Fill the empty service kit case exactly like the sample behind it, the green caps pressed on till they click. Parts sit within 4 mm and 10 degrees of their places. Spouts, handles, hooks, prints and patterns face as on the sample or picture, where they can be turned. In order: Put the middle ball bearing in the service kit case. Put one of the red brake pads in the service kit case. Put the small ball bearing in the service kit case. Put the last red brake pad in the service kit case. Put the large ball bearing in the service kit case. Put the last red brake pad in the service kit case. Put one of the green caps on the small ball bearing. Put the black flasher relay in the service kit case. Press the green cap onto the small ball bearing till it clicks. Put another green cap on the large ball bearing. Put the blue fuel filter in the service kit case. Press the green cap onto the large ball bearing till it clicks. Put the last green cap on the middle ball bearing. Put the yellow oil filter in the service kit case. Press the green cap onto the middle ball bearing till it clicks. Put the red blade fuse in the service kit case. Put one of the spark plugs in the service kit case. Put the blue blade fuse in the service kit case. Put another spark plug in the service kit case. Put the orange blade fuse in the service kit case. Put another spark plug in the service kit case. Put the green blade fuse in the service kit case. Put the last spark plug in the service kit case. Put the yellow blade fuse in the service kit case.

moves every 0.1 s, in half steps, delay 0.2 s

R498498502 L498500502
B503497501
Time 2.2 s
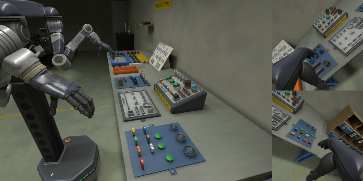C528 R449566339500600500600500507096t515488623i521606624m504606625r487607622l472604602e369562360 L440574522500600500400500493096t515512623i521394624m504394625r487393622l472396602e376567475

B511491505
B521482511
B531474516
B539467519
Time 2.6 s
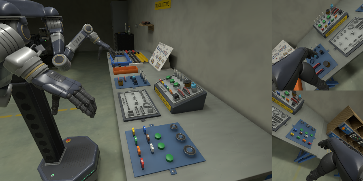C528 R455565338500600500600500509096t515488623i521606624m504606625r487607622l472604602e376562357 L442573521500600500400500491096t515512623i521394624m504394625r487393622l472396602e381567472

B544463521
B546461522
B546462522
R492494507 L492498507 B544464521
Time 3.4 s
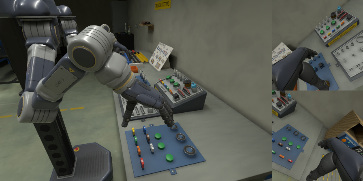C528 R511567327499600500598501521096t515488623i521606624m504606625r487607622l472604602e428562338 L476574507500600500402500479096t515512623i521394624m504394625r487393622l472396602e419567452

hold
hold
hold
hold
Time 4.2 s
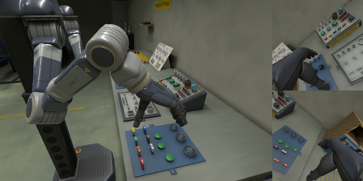C528 R515567327499600500598500522096t515488623i521606624m504606625r487607622l472604602e432562337 L478574506500600500402500478096t515512623i521394624m504394625r487393622l472396602e422567450

hold
hold
R500504502 L500504502
R500514500e502514500 L500514500e500514500
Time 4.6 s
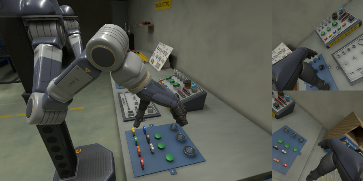C528 R514566327500600500598500522096t515488623i521606624m504606625r487607622l472604602e432562337 L478574506500600500402500478096t515512623i521394624m504394625r487393622l472396602e422567450

R498528502e502530498 L498528500e502530498
R498540502e500542498 L496542501e500542500
R498548502e500546502 L498550502e494548501
R496550501e499548504 L498552502e489548502
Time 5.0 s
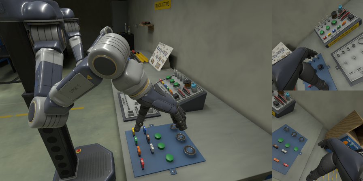C528 R514573327500600500598500522096t515488623i521606624m504606625r487607622l472604602e432568337 L478580506500600500402500478096t515512623i521394624m504394625r487393622l472396602e422573450

R495542503e500544502 L498546502e496544501
R498536502e500540498 L498540502e502540500
R498540502e502540498 L498540502e502540500
R498542502e502542500 L498542502e500542500
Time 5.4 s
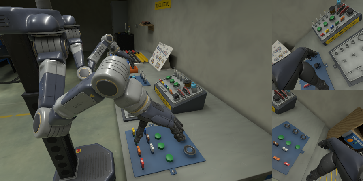C528 R514583327500600500598500522096t515488623i521606624m504606625r487607622l472604602e432578337 L478590506500600500402500478096t515512623i521394624m504394625r487393622l472396602e421583451

R498540502e502542500 L498540502e500542500
R498538502e502540500 L496538501e502540500
R497538503e502540498 L495540503e502540500
R497532503e503536497 L497534503e507536497
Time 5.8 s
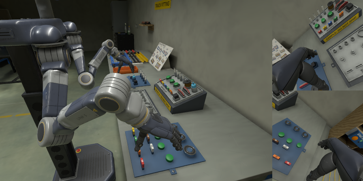C528 R514592327500600500598500522096t515488623i521606624m504606625r487607622l472604602e432587337 L478600506500600500402500478096t515512623i521394624m504394625r487393622l472396602e421593451

R498518502e503526495 L498520502e513526499
hold
L498500502
hold
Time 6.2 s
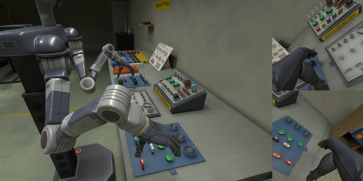C528 R514597327500600500598500522096t515488623i521606624m504606625r487607622l472604602e432593336 L478605506500600500402500478096t515512623i521394624m504394625r487393622l472396602e422598450

L498502502
hold
hold
R498500502 Lr500504501
Li501500500m501500500r500524499l501512505
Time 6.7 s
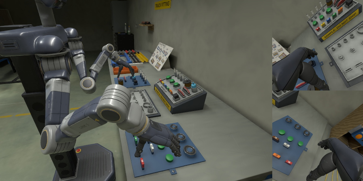C528 R514597327500600500598500522096t515488623i521606624m504606625r487607622l472604602e432593336 L478605506500600500402500478096t515512623i521394624m504394625r487393622l472396602e422598451

Li502500500m502500500r501557481l505543504
Li502500500r502559455l507562480
Lr502537451l505549456
Ll503521459
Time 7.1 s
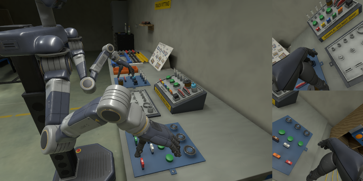C528 R514597327500600500598500522096t515488623i521606624m504606625r487607622l472604602e432593337 L478605506500600500402500478096t515512623i522395624m505394625r488438612l475426609e422598451

Lr501501489l501502478
Ll500499492
Lr500500498
Rr500497501 Lr500500498l500499497
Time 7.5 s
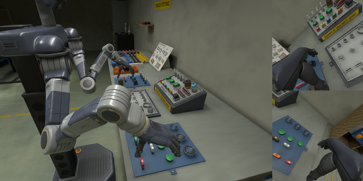C528 R514597327500600500598500522096t515488623i521606624m504606625r487607622l472604602e432593337 L478605506500600500402500478096t515512623i523394624m506394625r490460570l479461562e422598450

Ri501500500m501500500r500476499l501488505 Lr500500498
Ri502500500m502500500r501442481l505457504 Lr500500498
Ri502500500r502441455l507438480 Lr500500498
Rr503463450l505451456
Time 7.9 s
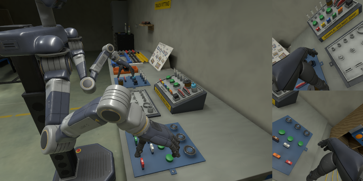C528 R514597327500600500598500522096t515488623i522605624m505606625r487590622l473596606e432593337 L478605506500600500402500478096t515512623i523394624m506394625r490460568l479461560e422598451

Rl503479459
Rr501499489l501498478
Rl500501492
Rr500500498
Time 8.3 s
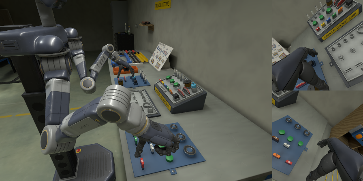C528 R514597327500600500598500522096t515488623i523606624m506606625r490540571l479538566e432593337 L478605506500600500402500478096t515512623i523394624m506394625r490460567l479460559e422598451

Rr500501496l500500497 L500498502
L501494504500498498500
Rr500500498 L503490505499496496500e503504507
L507484508500496492500e505510513
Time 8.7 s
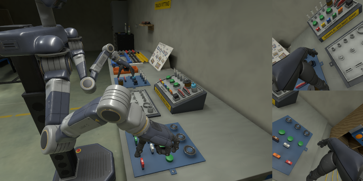C528 R514597327500600500598500522096t515488623i523606624m506606625r490540567l479539560e432593337 L478604506500600500402500478096t515512623i523394624m506394625r490460567l479460559e422598451

L510480508500496490500e506510518
L512476509500494490500e508510520
L515470507499494487500e509510523
L517466506499496485500e511512525
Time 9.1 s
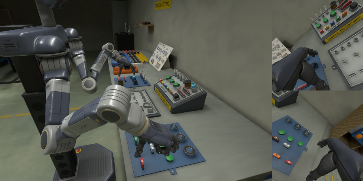C528 R514597327500600500598500522096t515488623i523606624m506606625r490540566l479539559e432593337 L481601508506600500403506475096t515512623i523394624m506394625r490460567l479460559e423600453

L520462504499498485500e514514530
L523460499501500484500e514512530
L526456493502506482500e516510530
L530450486504514482500e519506533
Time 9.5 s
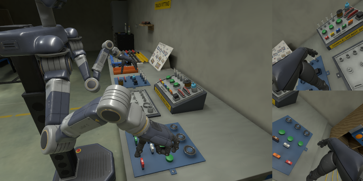C528 R514597327500600500598500522096t515488623i523606624m506606625r490540566l479539559e432593337 L486593508516599500405515472096t515512623i523394624m506394625r490460567l479460559e426602459

L531446480508518481500e521504535
L532446476510522482500e522504538
L531446472514526483500e526502541
L528448467516528485500e525502542
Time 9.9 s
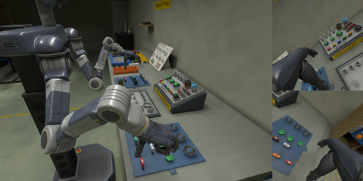C528 R514597327500600500598500522096t515488623i523606624m506606625r490540566l479539559e432593337 L494580504531595503406531486096t515512623i523394624m506394625r490460567l479460559e432604468

L522452464518530485500e523502546
L517456461519532488500e520502549
L513466458521532490500e519502553
L509476457522532493500e516502557
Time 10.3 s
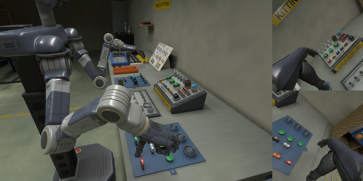C528 R514597327500600500598500522096t515488623i523606624m506606625r490540566l479539559e432593337 L500571497540591507409540509096t515512623i523394624m506394625r490460567l479460559e436604475

L506486456523534497500e516500559
L501498457524534501500e511498562
L496510460528534504500e509498563
L494520462533538507500e508494565
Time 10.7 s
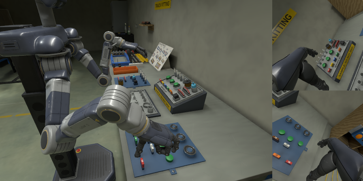C528 R514597327500600500598500522096t515488623i523606624m506606625r490540566l479539559e432593337 L502566487546588513416538538096t515512623i523394624m506394625r490460567l479460559e440604487

L495522466541544507500e512486568
L498520473552556505500e519476572
L501520484564568506500e524464575
L503524497574576506500e525452581
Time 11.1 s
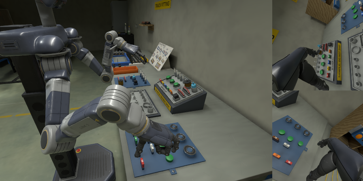C528 R514597327500600500598500522096t515488623i523606624m506606625r490540566l479539559e432593337 L502571479547585524431518571096t515512623i523394624m506394625r490460567l479460559e442602502

L503528513576578509500e518444586
L502536529573576514500e512440587
L496544544569574519500e503438587
L491550559562572526500e494436585
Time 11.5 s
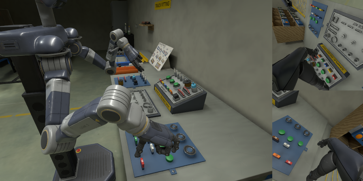C528 R514597327500600500598500522096t515488623i523606624m506606625r490540566l479539559e432593337 L504576480560571538481467592096t515512623i523394624m506394625r490460567l479460559e447592519

L486552573554566534500e484436582
L478554583545560539500e477434577
L470552592536554543500e470436571
L462550598527548547500e465436566
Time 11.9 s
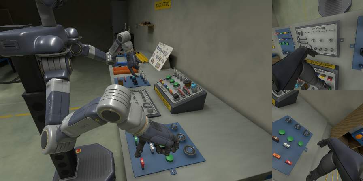C528 R514597327500600500598500522096t515488623i523606624m506606625r490540566l479539559e432593337 L501589496564569535541431560096t515512623i523394624m506394625r490460567l479460559e444575542

L455546601518542547500e462436559
L449540599512534548500e457440554
L442532598504528546500e458444544
L439526593497522542500e455446539
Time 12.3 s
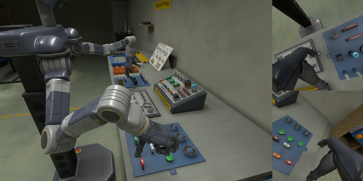C528 R514597327500600500598500522096t515488623i523606624m506606625r490540566l479539559e432593337 L493599515550581529575442533096t515512623i523394624m506394625r490460567l479460559e437565553

L435520588493518539500e456448533
L435514580490512535500e457454527
L437510572487508532500e460456522
Re502500500 L441506565486504528500e464458517
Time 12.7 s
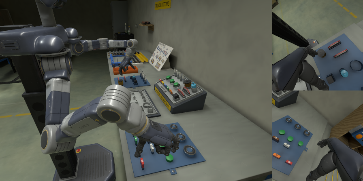C528 R514597327500600500598500522096t515488623i523606624m506606625r490540566l479539559e432593337 L479605535526594521593469520096t515512623i523394624m506394625r490460567l479460559e427553562

L445502555485502521500e466462513
L449500546486500517500e471472510
L456498540489498514500e476476507
L463498531489498512500e483480504
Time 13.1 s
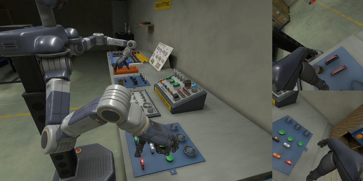C528 R514597327500600500598500522096t515488623i523606624m506606625r490540566l479539559e432593337 L464606549507599508598491520096t515512623i523394624m506394625r490460567l479460559e417542567

L470498524490498508500e485482503
L478498518493500505500e489486502
L485498511497500503500e494492501
hold
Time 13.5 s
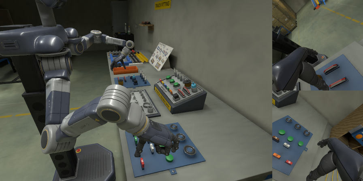C528 R514597327500600500598500522096t515488623i523606624m506606625r490540566l479539559e432593337 L458606554501600500598499521096t515512623i523394624m506394625r490460567l479460559e412538568

hold
R500498502t500501500i500498501m500499500
R510498512t500509501i500488501m500491500
R521498527t500512501i500486501m500488500
R536500549t500514501i501489500m500488500
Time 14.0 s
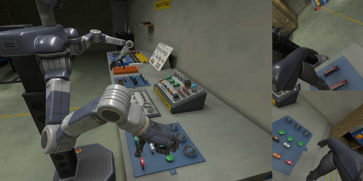C528 R514597327500600500598500522096t515488623i523605624m506606625r490540566l479539559e432593337 L457606554500600500598500522096t515512623i523394624m506394625r490460567l479460559e412538568

R549500564t500510501i501491500m500488500
R557498574t500507500i500496500m501494500
R560498579t500505500i500496500m501495500
R562500579t500497500i500499500m500498500e548488515
